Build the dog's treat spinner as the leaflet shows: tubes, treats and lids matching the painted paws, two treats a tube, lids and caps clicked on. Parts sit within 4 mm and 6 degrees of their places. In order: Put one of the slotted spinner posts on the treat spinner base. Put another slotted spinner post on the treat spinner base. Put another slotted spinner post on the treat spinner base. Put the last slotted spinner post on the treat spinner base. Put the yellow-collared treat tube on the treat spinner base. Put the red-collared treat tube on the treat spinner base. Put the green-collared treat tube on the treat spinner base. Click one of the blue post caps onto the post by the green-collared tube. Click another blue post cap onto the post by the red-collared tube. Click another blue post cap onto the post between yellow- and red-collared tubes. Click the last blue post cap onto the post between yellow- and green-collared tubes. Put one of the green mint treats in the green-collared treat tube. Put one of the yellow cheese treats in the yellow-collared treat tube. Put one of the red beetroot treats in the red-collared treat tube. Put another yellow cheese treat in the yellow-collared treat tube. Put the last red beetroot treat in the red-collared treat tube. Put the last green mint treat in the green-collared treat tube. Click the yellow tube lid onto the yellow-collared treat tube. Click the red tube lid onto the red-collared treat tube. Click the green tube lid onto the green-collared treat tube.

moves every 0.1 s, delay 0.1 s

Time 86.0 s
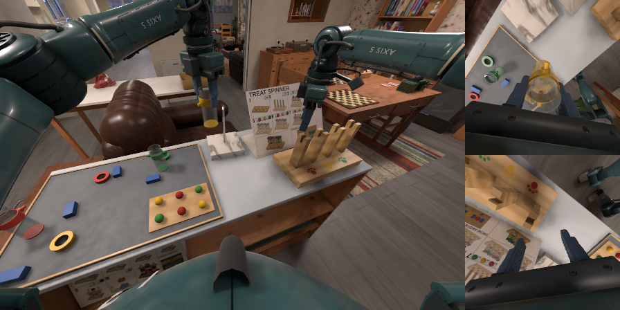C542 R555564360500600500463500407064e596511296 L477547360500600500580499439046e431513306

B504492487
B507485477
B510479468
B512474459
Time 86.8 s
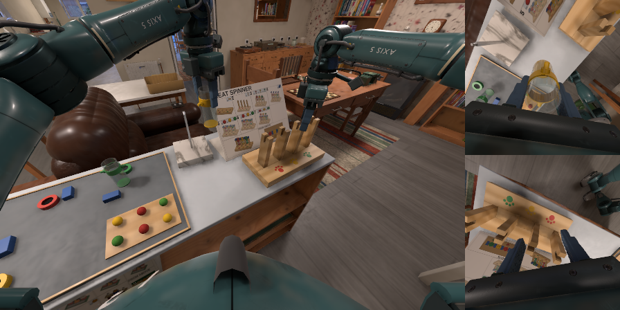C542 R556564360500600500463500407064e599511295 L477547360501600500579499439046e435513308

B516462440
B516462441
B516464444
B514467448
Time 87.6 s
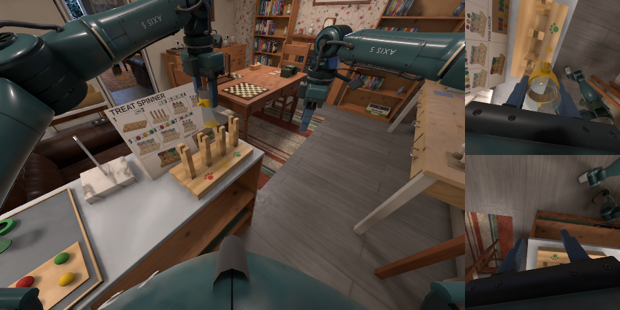C542 R555564360499600500463500407064e597511295 L477547360500600500579500439046e432513307

B503493488
hold
hold
hold
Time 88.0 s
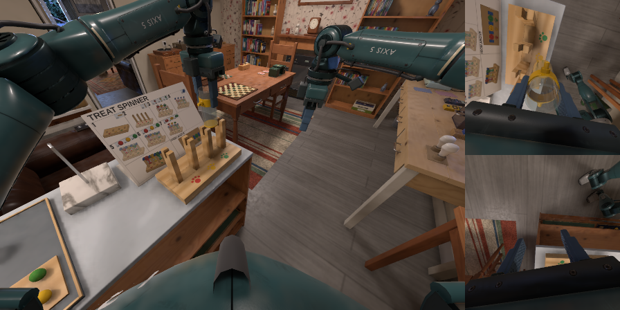C542 R555564360500600500463500407064e595511296 L477547360500600500579500439046e430513306

hold
hold
L499507499
L498516498
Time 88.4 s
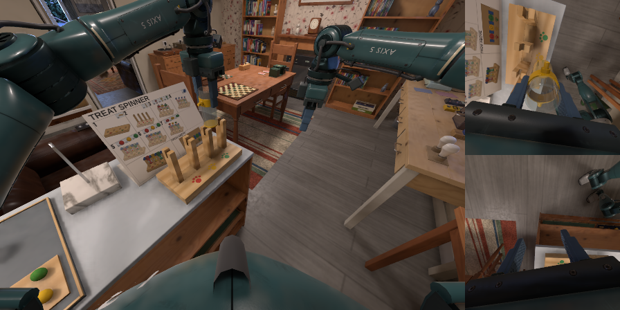C542 R555564360500600500463500407064e596511296 L477547360500600500579500439046e430513306

L498532497
L498545497
L497552497
L498550497
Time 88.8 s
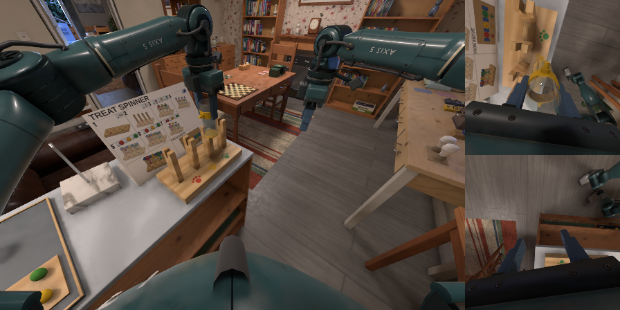C542 R555564360500600500463500407064e596511296 L476562359500600500579500439046e424521307

L499539498
L500527499
L500513500
hold
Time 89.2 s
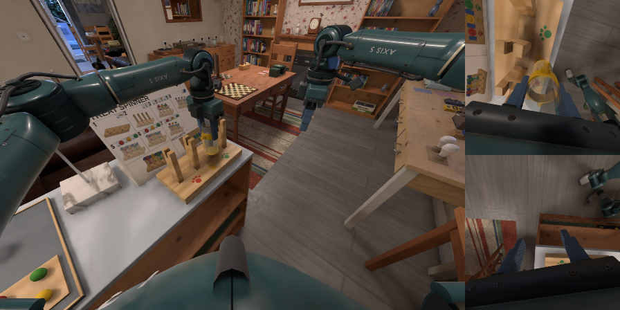C542 R555564360500600500463500407064e596511296 L476577359500600500579500439046e422528307

hold
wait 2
L496500503
L491500507500501500500
L484499512500502500500
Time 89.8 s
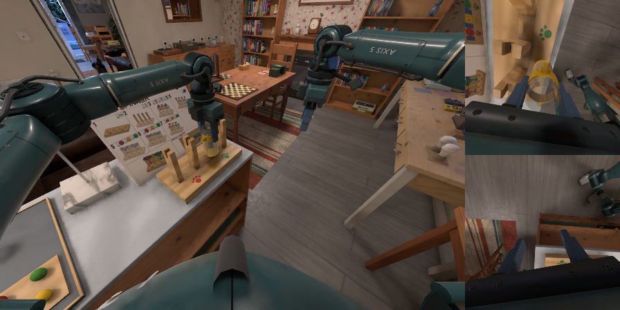C542 R555564360500600500463500407064e596511296 L475577359500600500579500439046e422528307

L478499517500503500500
L474499520501503500500
L474501519501503500500
L484505512
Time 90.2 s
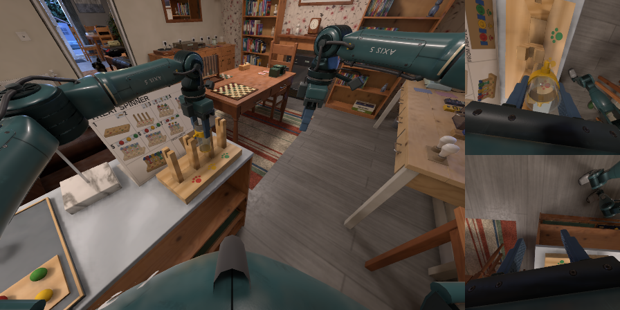C542 R555564360500600500463500407064e596511296 L466577366500600500577500436046e420528307

L494509505
L499511501500501501500
L500510500
L500508500
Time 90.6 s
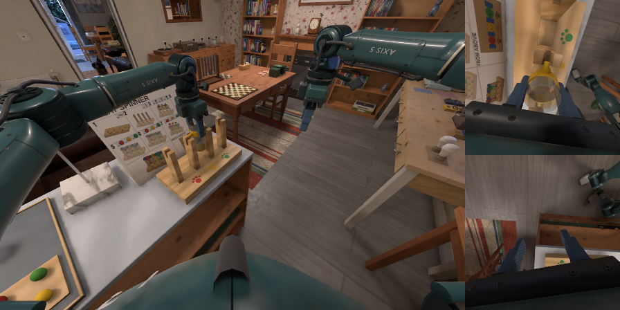C542 R555564360500600500463500407064e596511296 L462580368500600500575500434046e420530307

L500505500
hold
hold
hold
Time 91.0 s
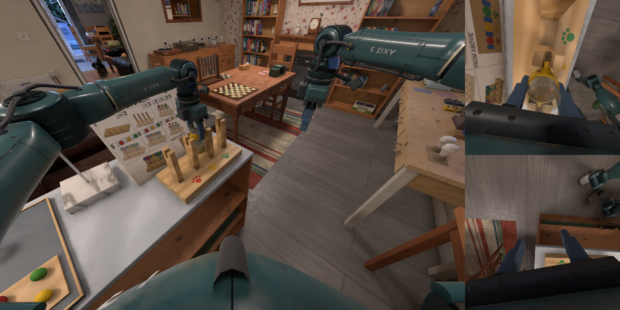C542 R555564360500600500463500407064e596511296 L462582368500600500575500434046e420531307

hold
hold
L500500499
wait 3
L499502500
L499505500
L500509500
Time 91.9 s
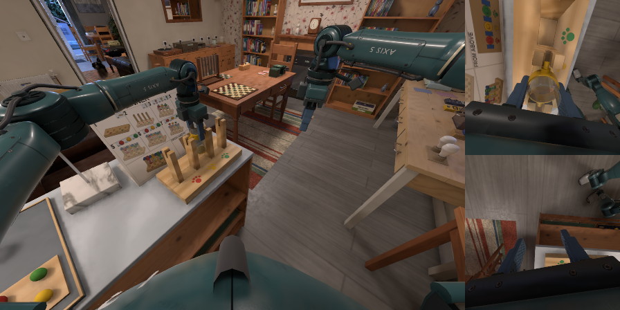C542 R555564360500600500463500407064e596511296 L462582368500600500575500434046e420531307

L500512500
L500510500
L500507501500500500516
L500503500
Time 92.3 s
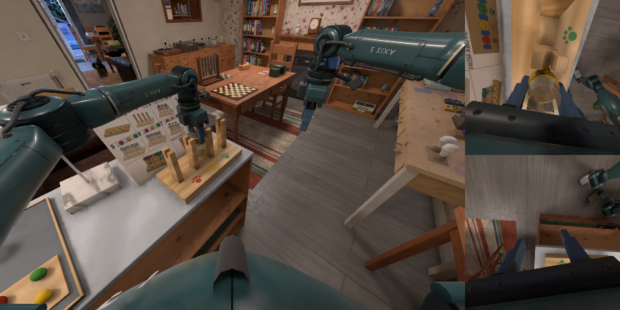C542 R555564360500600500463500407064e596511296 L462587368500600500575500434046e419533307

hold
hold
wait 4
L500498500
L500490500
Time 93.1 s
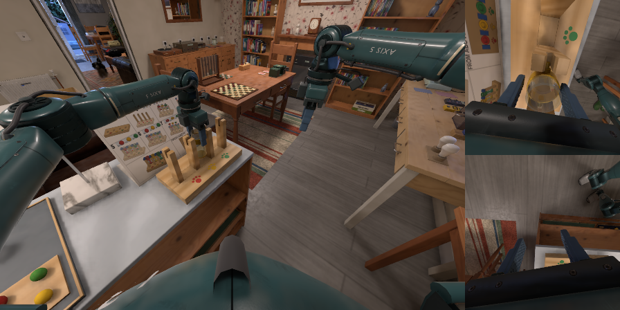C542 R555564360500600500463500407064e596511296 L462587368500600500575500434062e419533307

L499479499
L494468493501502500500
L486463485501504500500
L477472475500507500500
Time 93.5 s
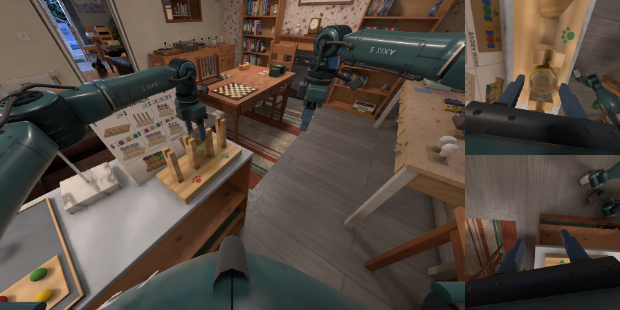C542 R555564360500600500463500407064e595511296 L461578366500600501574501433062e415528305

L473486469500509500500
L481496478
L492500491
hold
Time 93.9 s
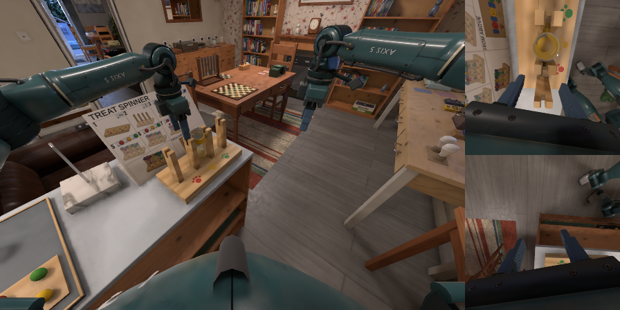C542 R556564360500600500463500407064e596511296 L453572357500600501568501427062e404526300

L501501500
hold
hold
B499502503
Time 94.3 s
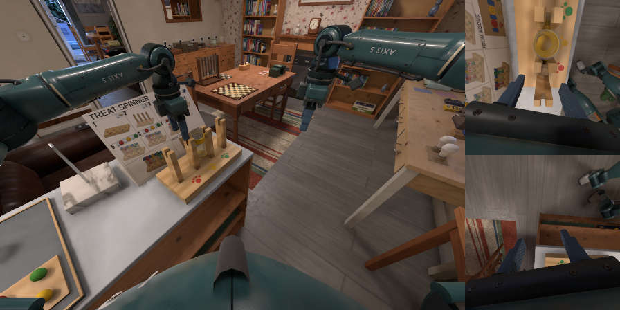C542 R556564360500600500463500407064e596511296 L453572356500600501568500427062e404527300

B497505513
B494510526
B491516541
B489521553
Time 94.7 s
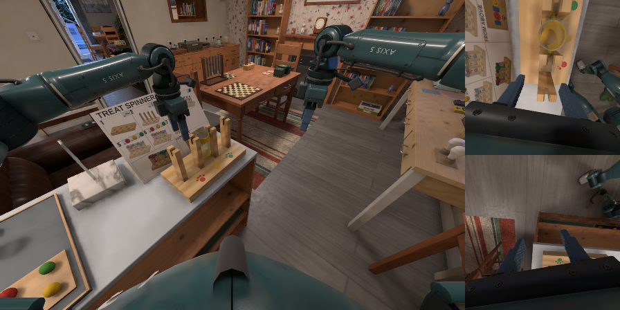C542 R555564360499600500463500407064e595511296 L452572356500600500568501427062e404526300

B486525563
B484527571
B482529576
B482530578
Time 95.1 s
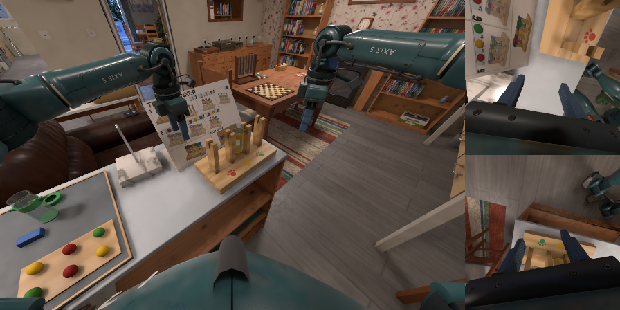C542 R555564360500600500463500407064e592511298 L453572356500600500568500427062e401526296

B482530578
B483528575
B484526570
B486523561
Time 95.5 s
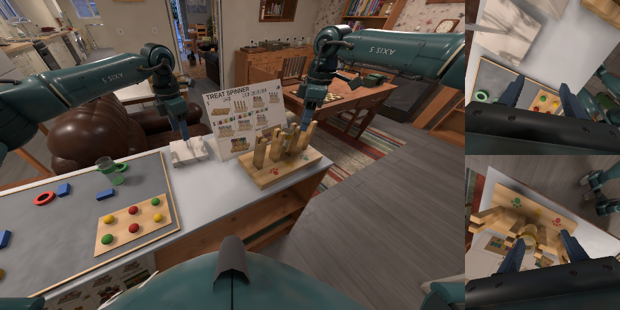C542 R556564360500600500463500407064e596511296 L453572356500600500568500427062e404527300

B489519550
B492515537
B495510524
B498504511
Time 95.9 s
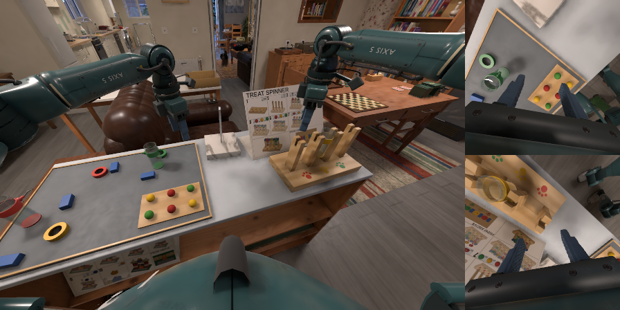C542 R556564360500600500463500407064e595511296 L453572357500600501568500427062e404527299

B500503509
B502508518
B502515533
B502521547
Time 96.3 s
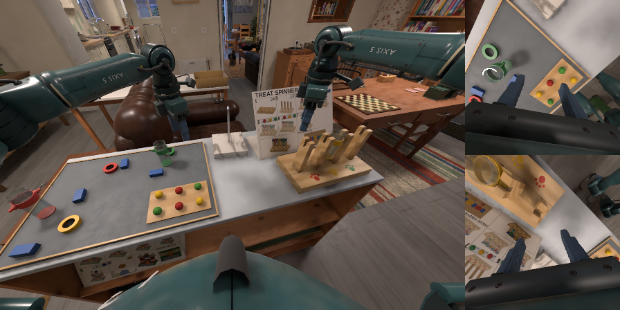C542 R555564360499600500463500407064e593511297 L452572356499600501568501427062e401526299

B502526558
B503530567
B503533573
B503534577
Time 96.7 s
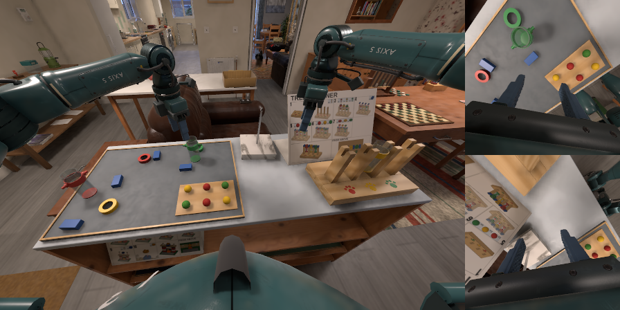C542 R555564360500600500463500407064e591511299 L452572356500600500568501427062e400526298

B503535578
B502534577
B502532573
B502529567
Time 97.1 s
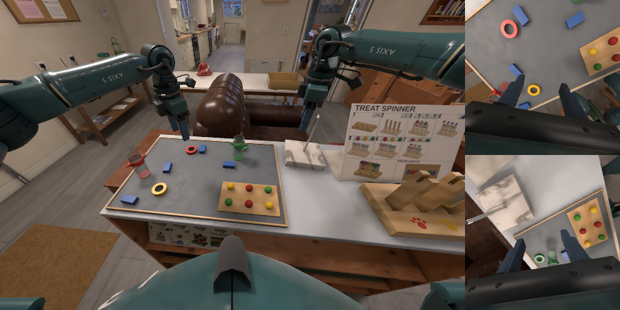C542 R555564360500600500463500407064e592511298 L453572356500600500568500427062e401526297

B503526558
B502521546
B502515534
B501508520
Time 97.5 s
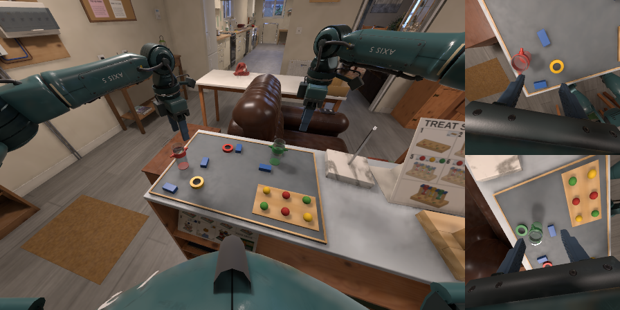C542 R556564360500600500463500407064e595511297 L453572356500600500568500427062e403527299

hold
hold
hold
hold
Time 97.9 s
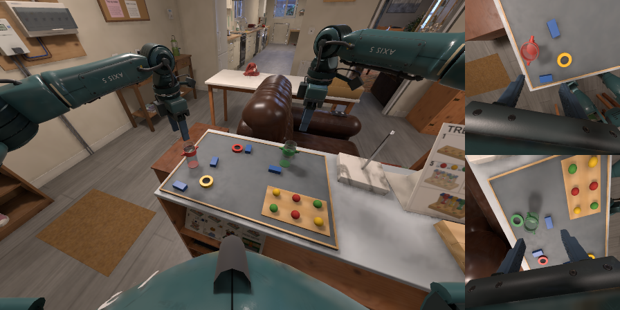C542 R556564360500600500463500407064e596511296 L453572356500600500568500427062e404527300

hold
R500505503 L500507505
R500513506 L500515512
R499525511 L499527522
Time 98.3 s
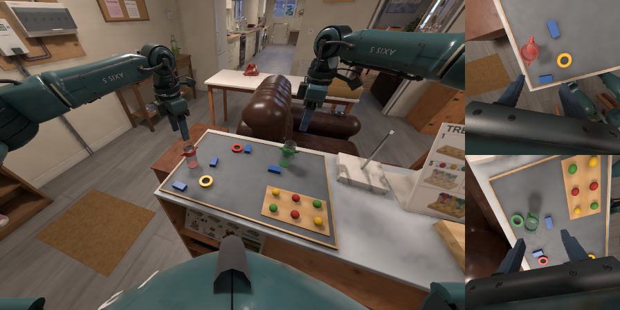C542 R555565361500600500463500407064e595512297 L453574358500600501568500427062e406528301

R499535516 L498533528
R499540519 L499531525500501500500
R498539518 L499521518
R499530513 L499510509
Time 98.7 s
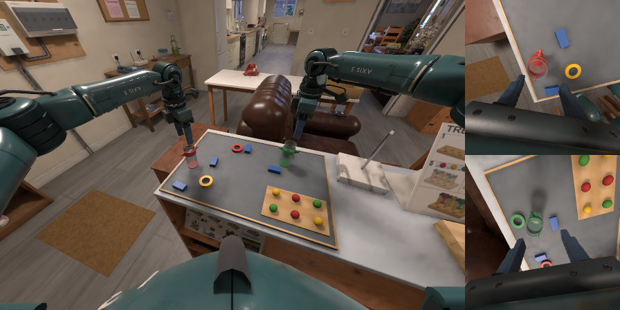C542 R555579367500600500463500407064e590520302 L452586367500600500567500426062e412533304

R499519508
R500508504
hold
L500500500
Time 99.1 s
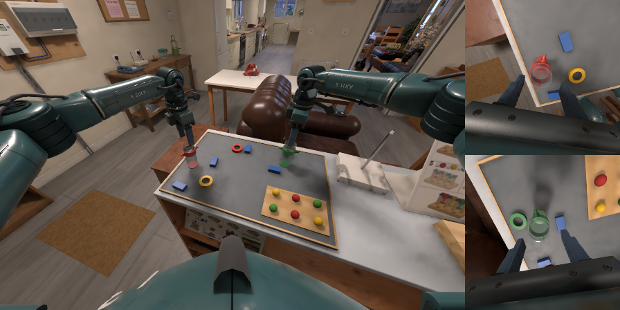C542 R554586370500600500463500407064e588523303 L452587369500600500567500426062e413534305

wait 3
L501500500
L502500501
R501500500
hold
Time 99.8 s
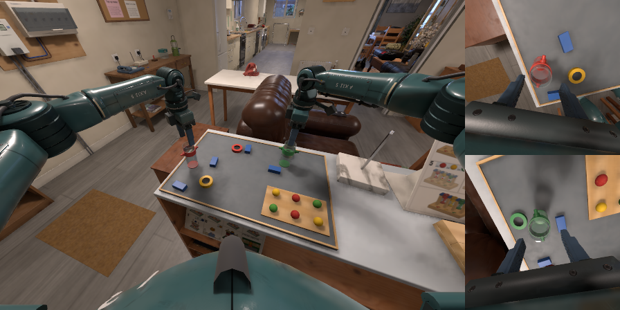C542 R554586370500600500463500407064e589523303 L452587369500600500567500426062e414534305

hold
hold
R501509503499501499500 L497509499500498499500
R501519505 L494519498500497499500
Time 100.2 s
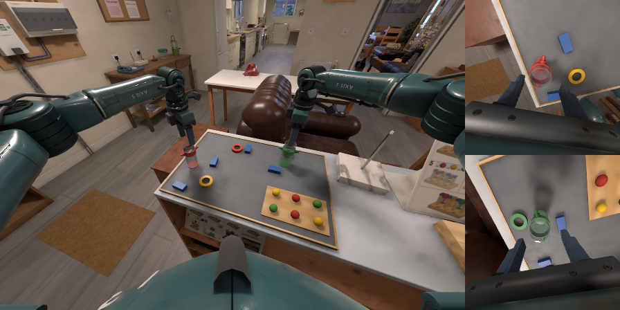C542 R555587371500600500463500407064e588524304 L452588369500600500568500427062e413534305

R501526504 L494526499
R501527501 L498527500500499500500
R501526500 L500526500
R500523500 L501523500
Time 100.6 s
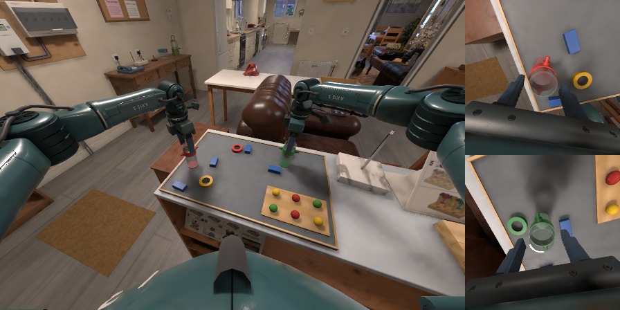C542 R555598372500600499462499407064e587529305 L450599368500600500569500428062e412539304

R499517500 L500517500
R500510500 L500511500
R500505500 L500505500
hold
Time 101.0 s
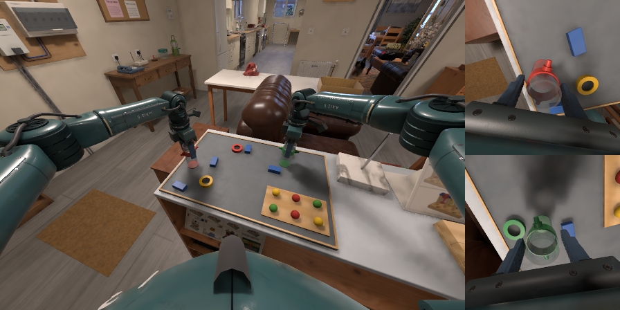C542 R555603372500600499463500407064e586532305 L450605368500600500569500428062e412542304

R500500500
R500499500500500500460 L500500500500500500460
R500499500500500500460 L500500500500500500460
R500500500500500500460 L500500500500500500460
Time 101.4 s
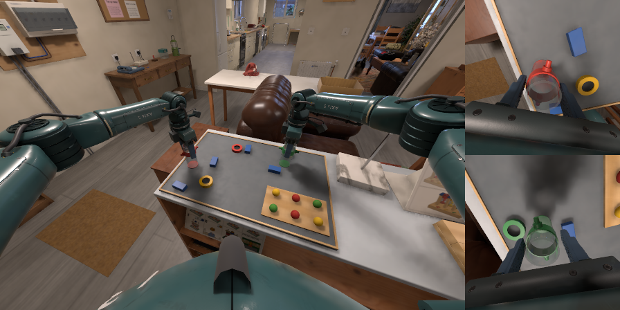C542 R555603372500600499463500407054e586532305 L450605368500600500569500428048e412542304

R500500500500500500460 L500500500500500500460
R500500500500500500460 L500500500500500500490
R500500500500500500490 L500500500499500500490
R500500500500500500490 L500500500499500500490
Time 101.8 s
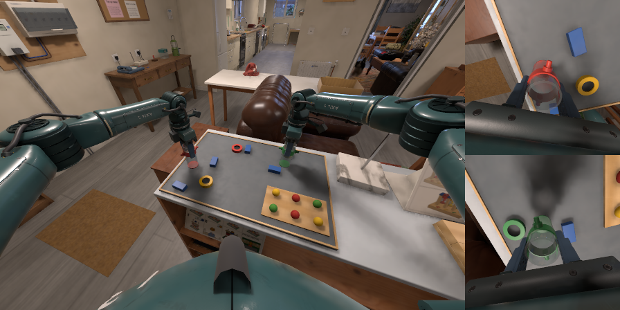C542 R555603372500600499463500407046e586532305 L450605368500600500569500428046e412542304

R500500500500500500490 L500500500500500500500
hold
hold
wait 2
R503487499 L504487497
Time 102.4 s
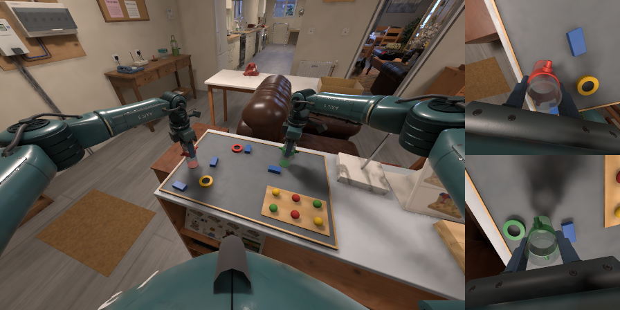C542 R555603372500600499463500407046e586532305 L450605368500600500569500428046e412542304

R508473496500499500500 L510475492500502500500
R523464489500497500500e523476485 L525470478500505500500
R539465481500495500500 L539476464500508500500
R548465478500494500500 L548479457500509500500
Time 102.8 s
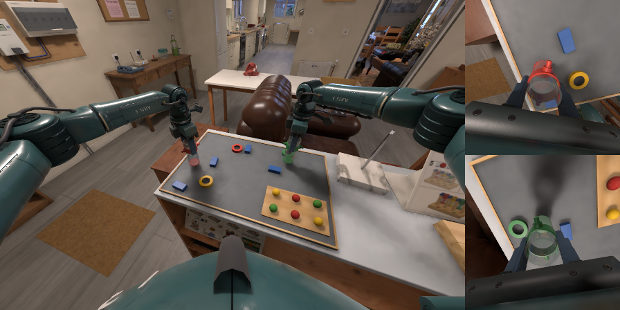C542 R562593369501600500465500406046e595524300 L458596363500600500566500425046e411537304

R549465476499494501500 L550480456499509500500
R549465477499493500500 L550480456499510500500
R549465477500493500500 L549481456499510500500
R549465477500494500500 L550481456499510500500
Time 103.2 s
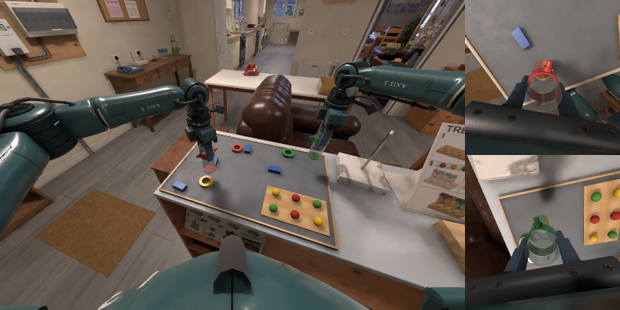C542 R582578360500600500474500403046e610519287 L478588345500600500555500417046e416533306

R549465476499494500500 L550481456499509500500
R549466477499493500500 L547482458500509500500
R549466478500493500500 L543483462500509500500
R549465478500494500500 L532487471499507500500
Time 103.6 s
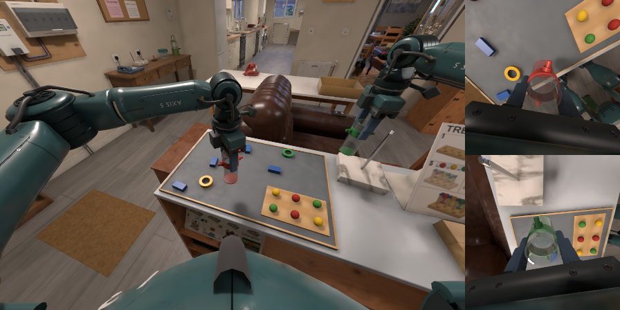C542 R603564350500600500484500401046e619517275 L498580328500600500544500410046e428529309

R549466477499494500500e510492479 L521491481499504500500
R548466477499494499500 L510496491
R548465477500494499500
R549465477500493499500 L500500500500500499500
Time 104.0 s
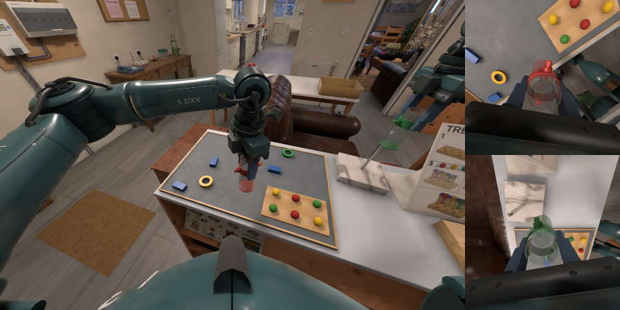C542 R623549341500600500492500400046e623514268 L507577322500600500539500408046e433528310

R549466478500493500500
R547467479500494500500
R542469481500495499500
R532477485499496499500
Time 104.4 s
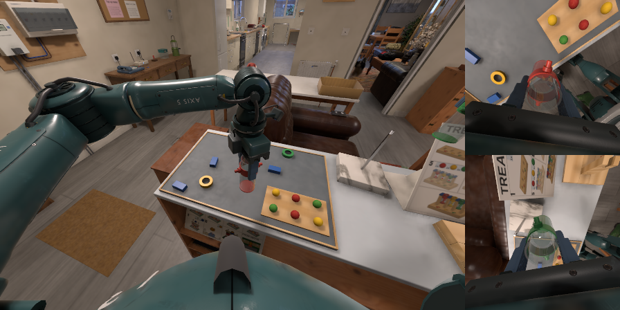C542 R643535332499600500501500400046e622510266 L507577322501600500539500408046e433528309

R521485491499497499500
R510493497
hold
hold
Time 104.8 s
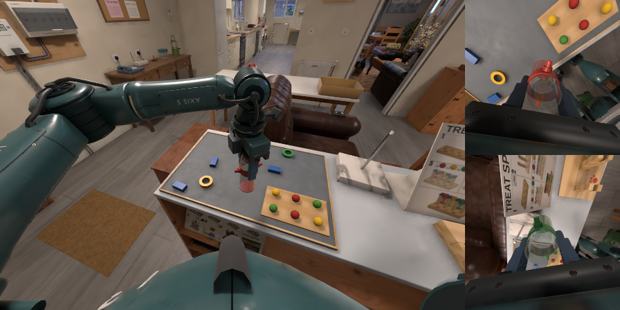C542 R651530328500600499505499400046e620508268 L507577322501600500539500408046e433528309

hold
B499498497
B497493491
B495487481
